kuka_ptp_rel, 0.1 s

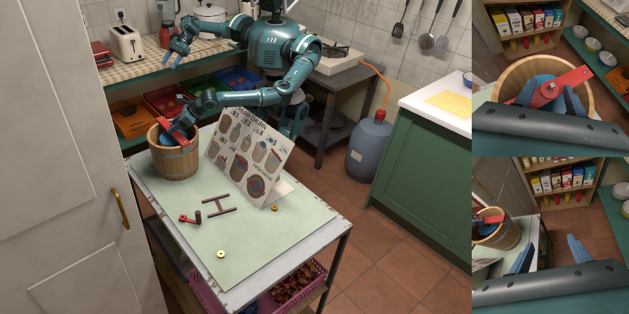R joints 84 71 -67 131 -123 78 60, 485 -272 1145, 77 0 -64, 0 -100 0, 65. L joints 81 20 -77 55 -87 45 -20, 714 50 1050, 52 -57 -63, -74 -67 0, 53. Torso joints 433. Base. Camera 1313 1044 1835, -53 -55 -64, -71 70 0

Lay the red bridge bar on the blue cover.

R: PTP_REL {A1 0.01, A2 0.06, A3 0.02, A4 0.07, A5 0.02, A6 0.01, A7 0.02}
L: PTP_REL {A1 0.50, A2 0.12, A3 0.01, A4 0.31, A5 -0.04, A6 0.40, A7 0.45}
